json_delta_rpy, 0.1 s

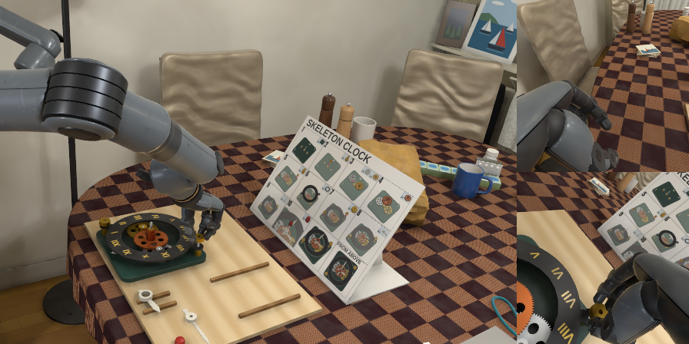R 542 -274 81, 0 0 -100, 97 23 0, 17, tips 17 30 123, 25 64 125, 6 62 125, -14 43 56. L 496 167 175, 18 -51 -84, -87 -48 10, 13, tips 16 -26 123, 25 -67 125, 6 -43 74, -13 -40 67. Base. Camera -12 -1092 736, 59 68 -44, 79 -61 11

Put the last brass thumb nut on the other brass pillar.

{"right": {"position": {"x": 0.9, "y": 0.3, "z": -1.2}, "grip": 0.02}, "left": {"grip": 0.14}}
